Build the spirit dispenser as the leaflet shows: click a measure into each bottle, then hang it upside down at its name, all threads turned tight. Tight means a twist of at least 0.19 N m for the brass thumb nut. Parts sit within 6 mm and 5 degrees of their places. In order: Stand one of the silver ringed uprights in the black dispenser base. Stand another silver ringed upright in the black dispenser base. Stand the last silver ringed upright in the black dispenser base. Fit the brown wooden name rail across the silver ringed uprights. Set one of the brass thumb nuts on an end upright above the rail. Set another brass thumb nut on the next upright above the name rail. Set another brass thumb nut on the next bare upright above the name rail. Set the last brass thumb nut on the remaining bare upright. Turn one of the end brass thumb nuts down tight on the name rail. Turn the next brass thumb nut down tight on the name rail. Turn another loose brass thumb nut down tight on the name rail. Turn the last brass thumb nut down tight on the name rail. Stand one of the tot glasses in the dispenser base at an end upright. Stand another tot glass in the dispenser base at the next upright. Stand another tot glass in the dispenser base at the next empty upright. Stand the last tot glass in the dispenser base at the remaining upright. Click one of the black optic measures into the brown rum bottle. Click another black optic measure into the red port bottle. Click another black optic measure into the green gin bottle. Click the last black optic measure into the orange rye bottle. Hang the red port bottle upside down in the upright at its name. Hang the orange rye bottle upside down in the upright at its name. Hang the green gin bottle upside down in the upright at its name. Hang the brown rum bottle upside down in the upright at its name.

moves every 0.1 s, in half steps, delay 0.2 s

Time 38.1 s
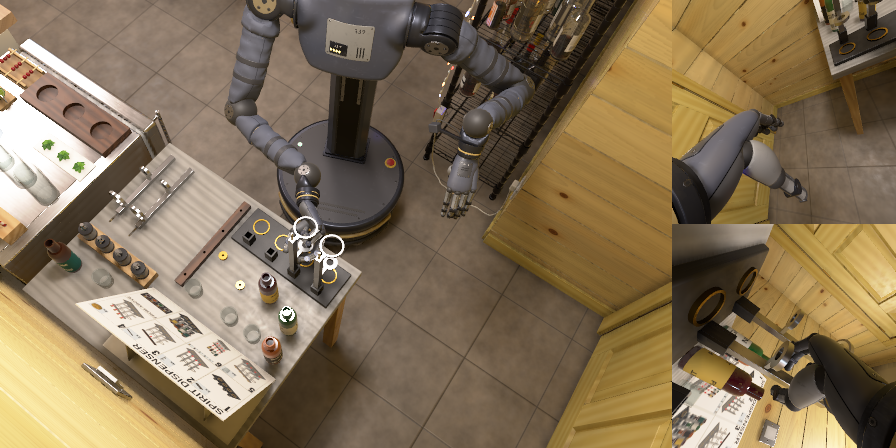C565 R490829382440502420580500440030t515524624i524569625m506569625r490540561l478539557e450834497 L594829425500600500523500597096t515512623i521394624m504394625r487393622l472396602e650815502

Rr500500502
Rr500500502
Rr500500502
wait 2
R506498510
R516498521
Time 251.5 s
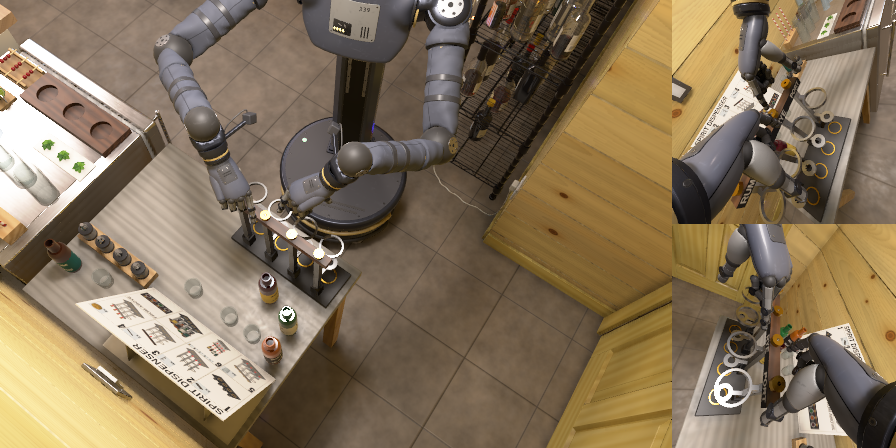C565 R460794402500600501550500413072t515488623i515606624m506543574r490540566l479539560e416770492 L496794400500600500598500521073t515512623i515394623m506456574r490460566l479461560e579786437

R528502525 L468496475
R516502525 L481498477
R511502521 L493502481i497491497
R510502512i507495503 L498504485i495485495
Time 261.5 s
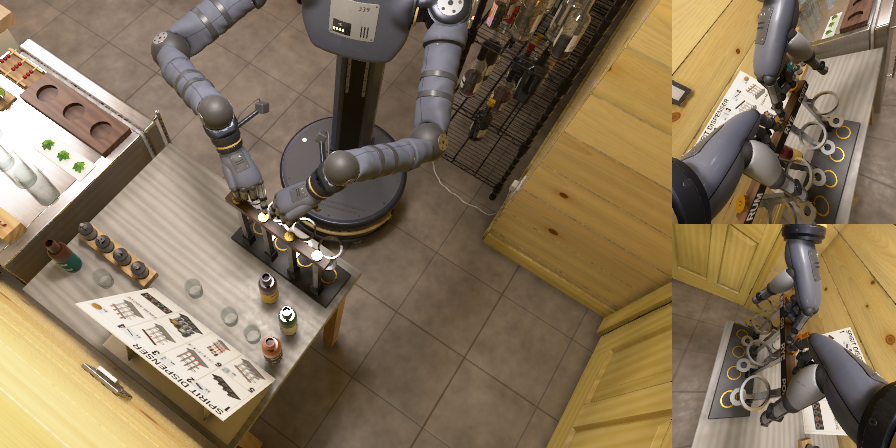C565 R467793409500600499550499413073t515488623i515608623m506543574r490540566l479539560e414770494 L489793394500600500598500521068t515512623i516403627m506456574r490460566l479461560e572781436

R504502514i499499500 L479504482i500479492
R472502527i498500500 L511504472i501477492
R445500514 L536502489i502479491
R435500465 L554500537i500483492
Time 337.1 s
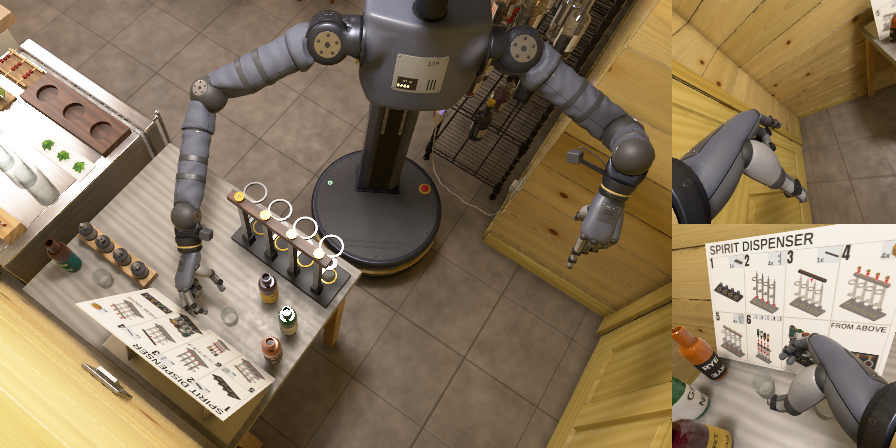C565 R437841357554574460440500420056t515511624i524582625m506582625r490540566l479539560e437783472 L644770366500600500533500594072t515512623i515394624m506456574r490460566l479461560e690773437

hold
R500498500
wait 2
R500500500
R502502499
R507508496
R513518491
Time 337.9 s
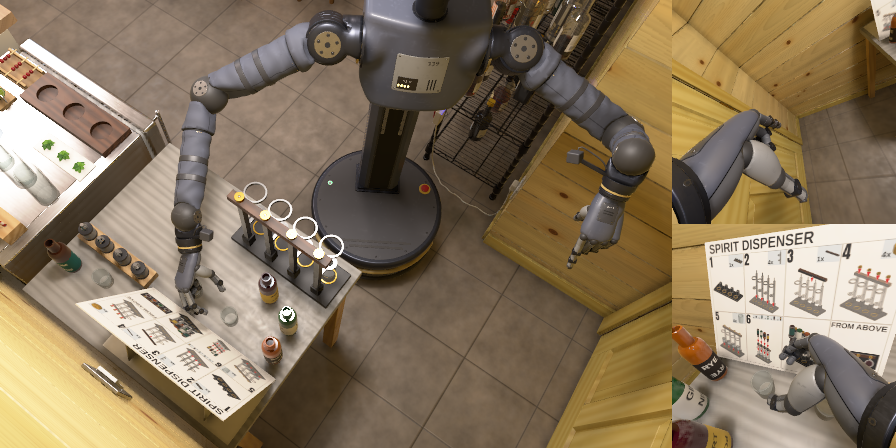C565 R437841357554574460440500420056t515511624i524582625m506582625r490540566l479539560e437783472 L644770366500600500533500594072t515512623i515394624m506456574r490460566l479461560e690773437

R523532483
R530544476500498500500
R532544475
R528538480
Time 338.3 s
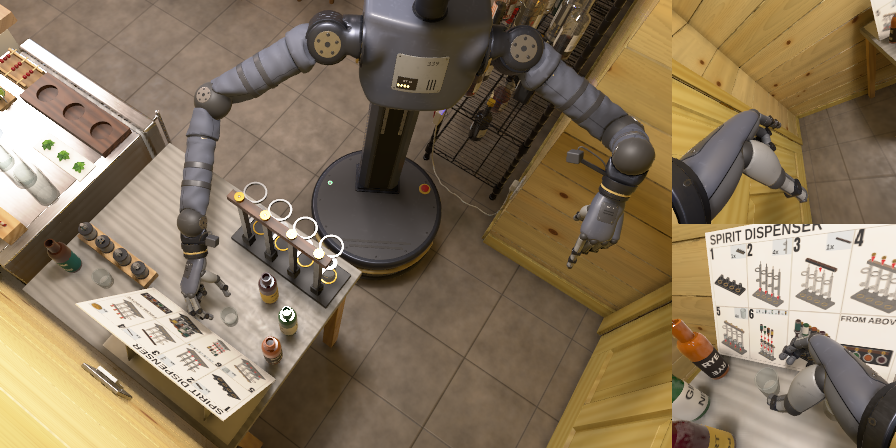C565 R441847354554574460440500420056t515511624i524582625m506582625r490540566l479539560e439786469 L644770366500600500533500594072t515512623i515394624m506456574r490460566l479461560e690773437

R519526488
R512514492
R503506498
R502502499
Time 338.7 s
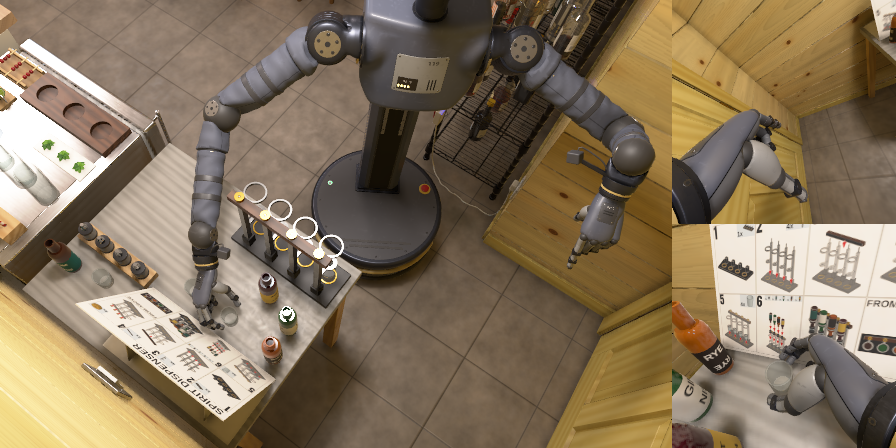C565 R446854350554574460441500420056t515511624i524582625m506582625r490540566l479539560e444792464 L644770366500600500533500594072t515512623i515394624m506456574r490460566l479461560e690773437

hold
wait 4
R498498501
hold
hold
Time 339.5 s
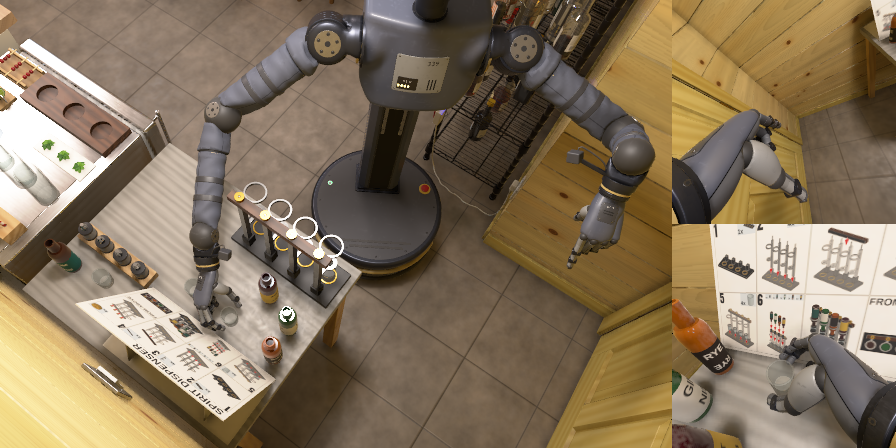C565 R447854350554574460441500420056t515511624i524582625m506582625r490540566l479539560e445793463 L644770366500600500533500594072t515512623i515394624m506456574r490460566l479461560e690773437

hold
Rt500505500i500495500m500495500
hold
Rt500505500i500495500m500495500
Rt500504500i500495500m500495500
Rt500504500i500495500m500495500
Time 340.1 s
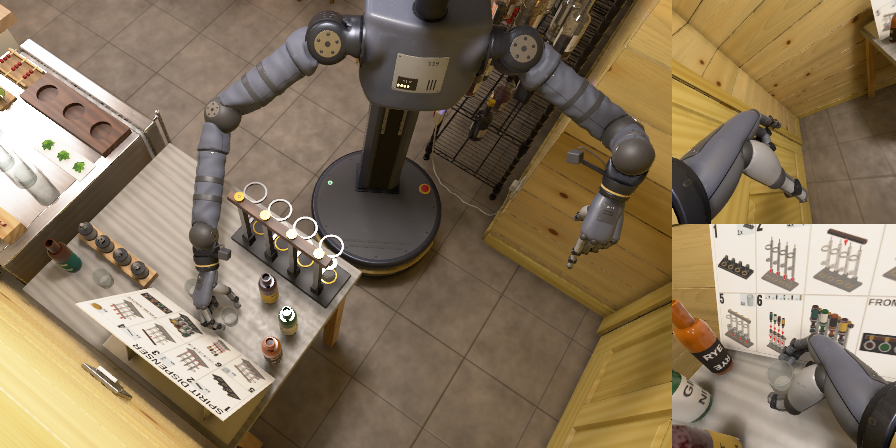C565 R446854350554574460441500420049t515514624i524578625m506579625r490540566l479539560e445793464 L644770366500600500533500594072t515512623i515394624m506456574r490460566l479461560e690773437

Rt500504500i500495500m500495500
Rt500504500i500495500m500495500
Rt500499500i500501500m500495500
Rt500507499i499497499m500498499l500500499
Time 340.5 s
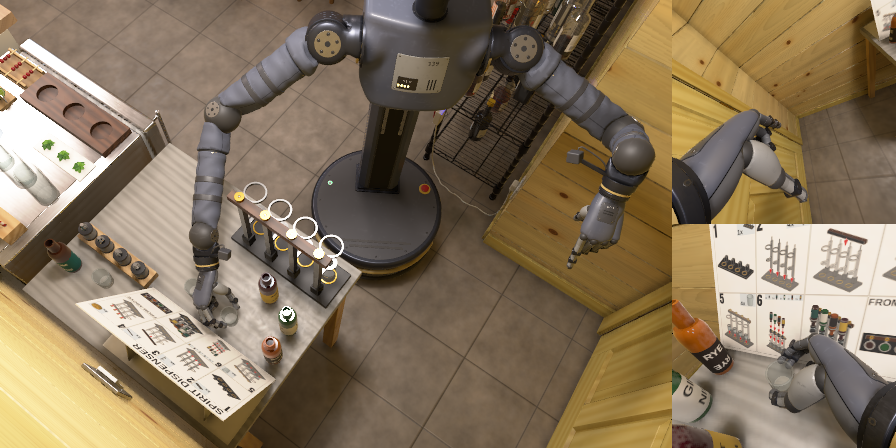C565 R446854350554574460441500420040t515518624i524573625m506573625r490540566l479539560e445793464 L644770366500600500533500594072t515512623i515394624m506456574r490460566l479461560e690773437

Rt501515497i499494499m500495498r500500497l500500498
Rt501522495i499490498m500493497l501500497
Rm500492497r500500497
Rt501520496i499489498m500490497r500500497l501500497
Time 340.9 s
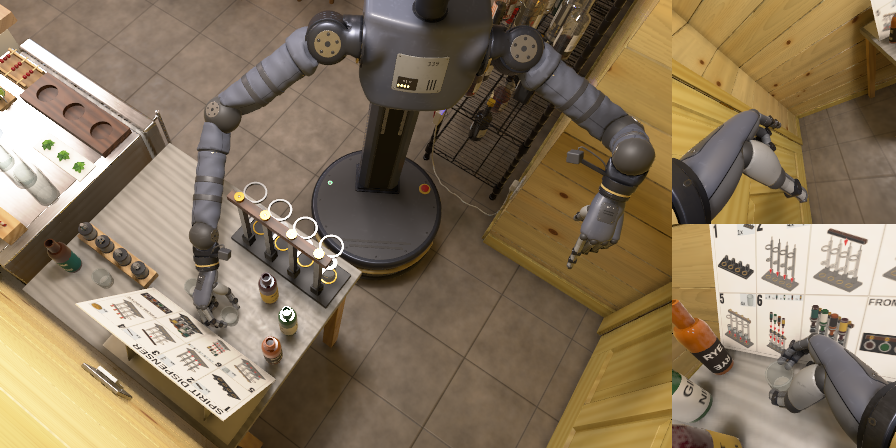C565 R446854350554574460441500420038t515519624i524572625m506572625r490540565l479539559e445793464 L644770366500600500533500594072t515512623i515394624m506456574r490460566l479461560e690773437

Rr500500497
Rt502520496r500500497l500500498
Rr500500497l500500498
hold
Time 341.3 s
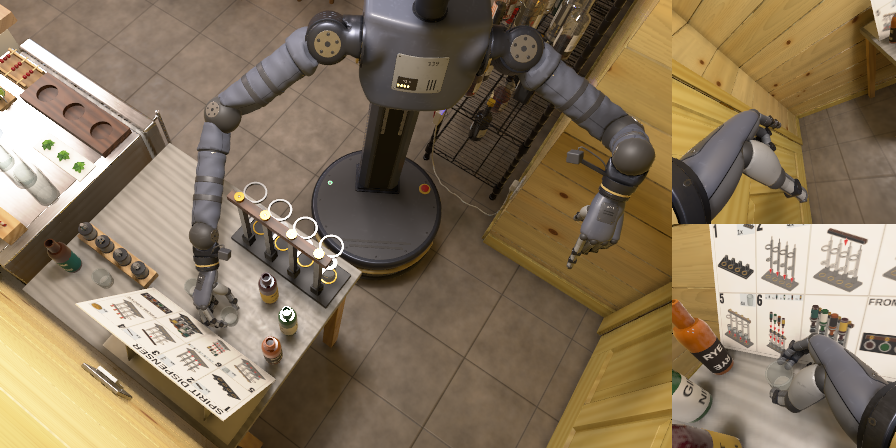C565 R446854350554574460441500420036t515520624i524572625m506571625r491540561l480539555e445793464 L644770366500600500533500594072t515512623i515394624m506456574r490460566l479461560e690773437

Rr499501498l500501498
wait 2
R501490502r500501499l500501499
R498478504
R483466514498500501500
R468462528498498504500r500501499l500501499
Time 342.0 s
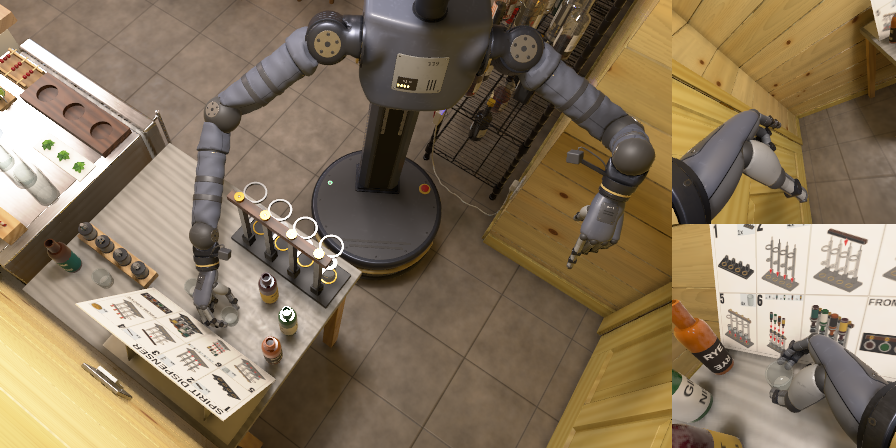C565 R447854350554574460441500420036t515520624i524572625m506571625r490540557l479540552e444792464 L644770366500600500533500594072t515512623i515394624m506456574r490460566l479461560e690773437

R451476546
R443496555500500500500
R455508548501502497500t503520495r499502499
R471512533
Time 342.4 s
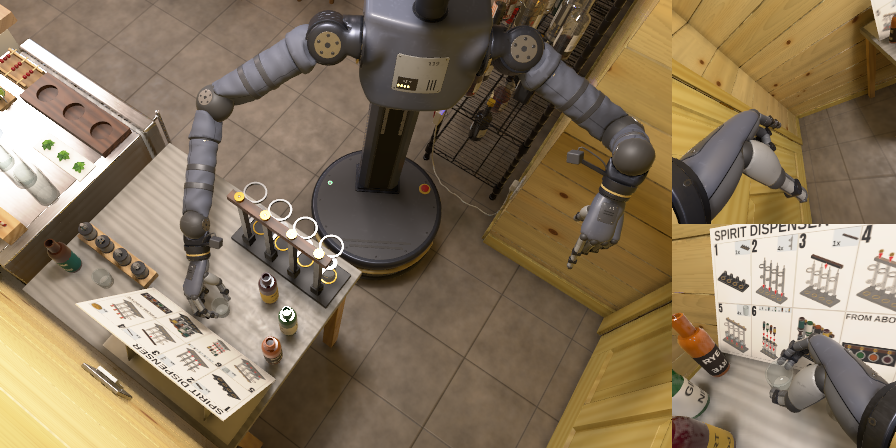C565 R440847356553575460441498419036t515520624i524572625m506571625r490542556l478542551e440788470 L644770366500600500533500594072t515512623i515394624m506456574r490460566l479461560e690773437

R486510516502500499500
hold
hold
hold
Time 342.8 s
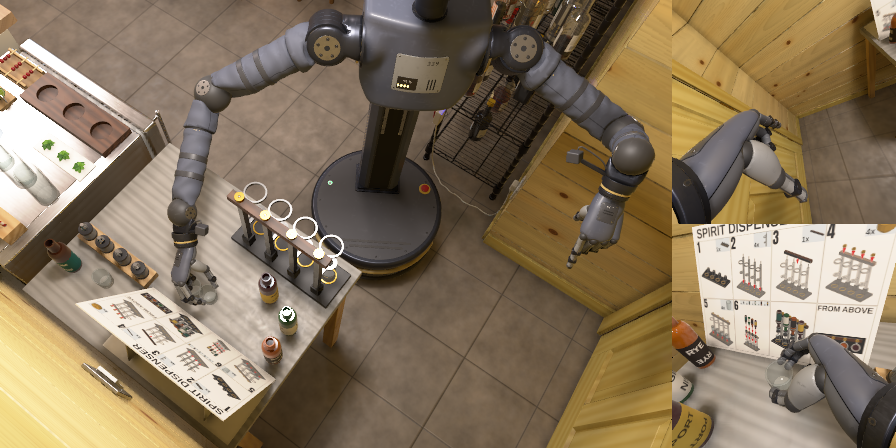C565 R432849363554574460440500420036t516520624i524572625m506571625r490543556l478542551e439788476 L643770366500600500533500594072t515512623i515394624m506456574r490460566l479461560e690773437

hold
R500492500e497486499 L500492500e500492500
R500478500e497472499 L500478500e500478500
R498462501e498462501 L501466502e500466500
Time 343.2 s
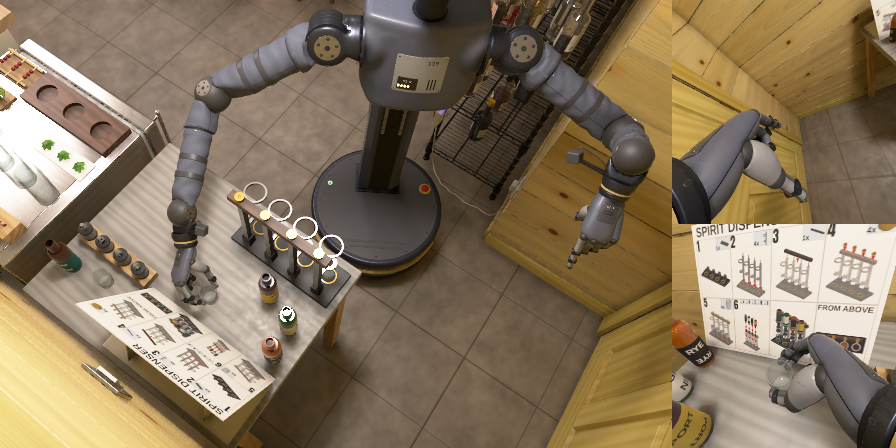C565 R433849363554574460440500420036t516520624i524572625m506571625r489543556l478542551e439788476 L644770366500600500533500594072t515512623i515394624m506456574r490460566l479461560e690773437

R501454502e497456502 L501454502e499458498
R501450502e497454502 L501450502e497456495
R500452500e498454501 L500454500e498458497
R500460500e500458500 L500460500e500458500
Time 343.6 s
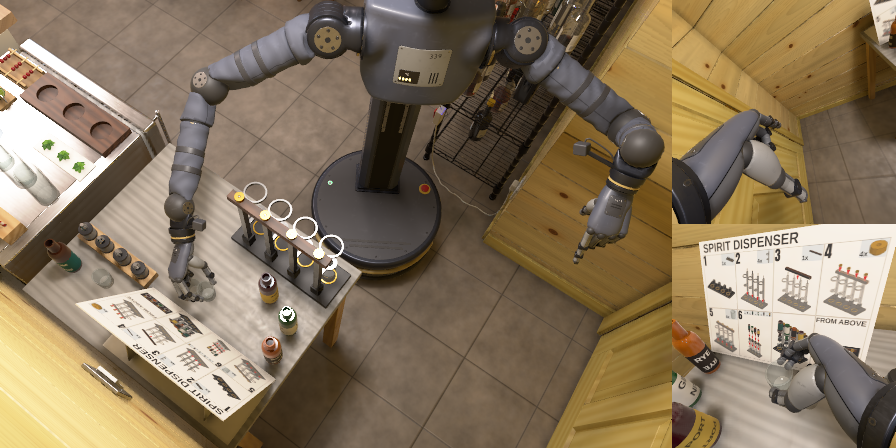C565 R432840363554574460440500420036t516520624i524572625m506571625r489543556l478542551e438780476 L644761366500600500533500594072t515512623i515394624m506456574r490460566l479461560e690766436

R500462500e500462500 L500462500e501460502
R503462501t501520496e500462500 L500462500e500462500
R501460502e500460500 L500460500e500462500
R500458500e500460500 L500458500e500460500
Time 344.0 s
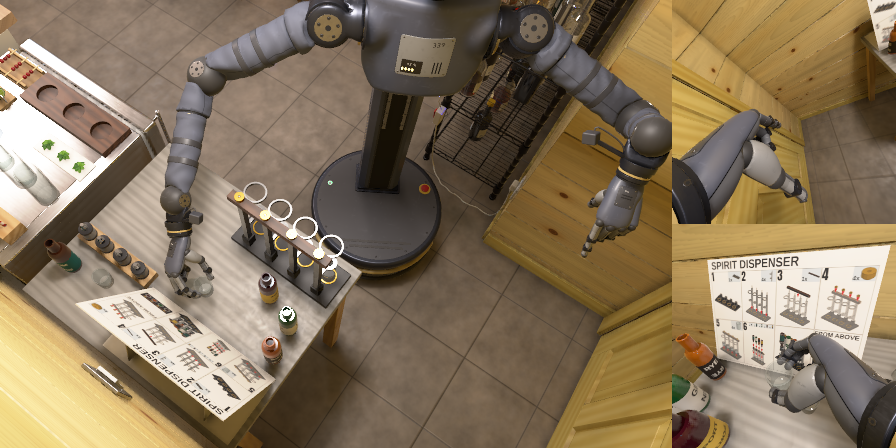C565 R432831363554574460440500420036t516520624i524572625m506571625r489543556l478542551e438770476 L644752366500600500533500594072t515512623i515394624m506456574r490460566l479461560e689757436

R500460500e500460500 L501460502e500460500
R500462500e500462500 L501464502e501462502
R500470500e504468500 L500472500e500466504
R500484500e506482498 L500484500e502476506
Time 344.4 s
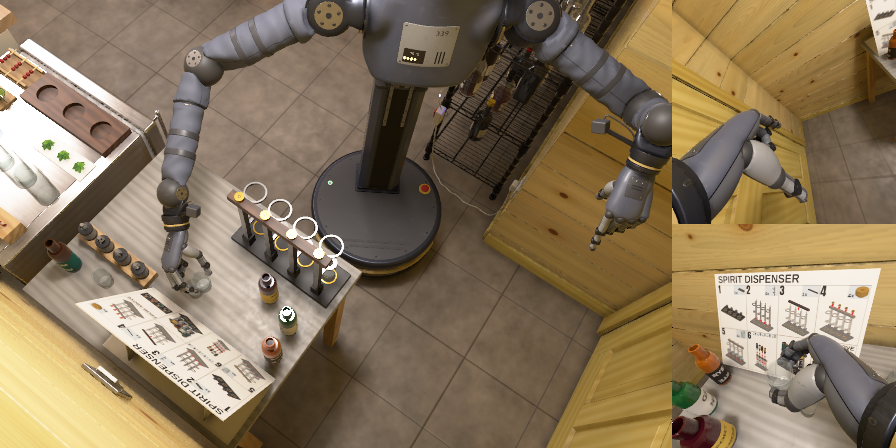C565 R433822363554574460440500420036t516520624i524572625m506571625r489543556l478542551e437761476 L644743366500600500533500594072t515512623i515394624m506456574r490460566l479461560e689748436

hold
hold
hold
hold
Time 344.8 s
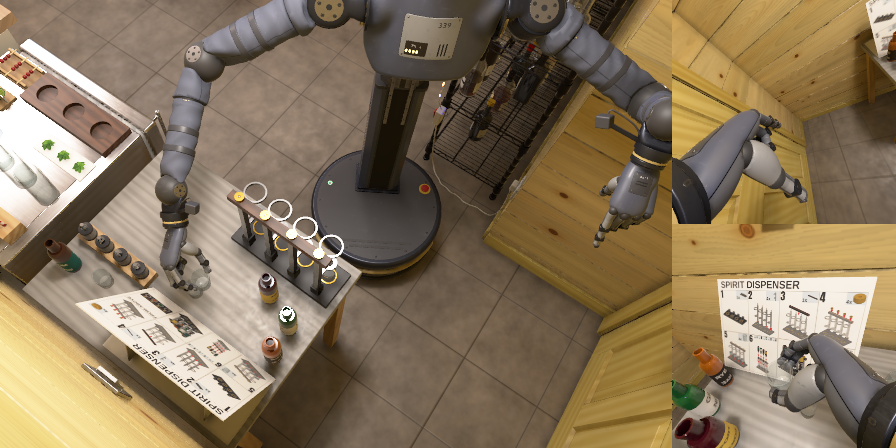C565 R433820363554574460440500420036t516520624i524572625m506571625r489543556l478542551e438757475 L644740366500600500533500594072t515512623i515394624m506456574r490460566l479461560e690743437

R499498503
R491500515500502500500
R479506530499504498500
R465516553500510496500
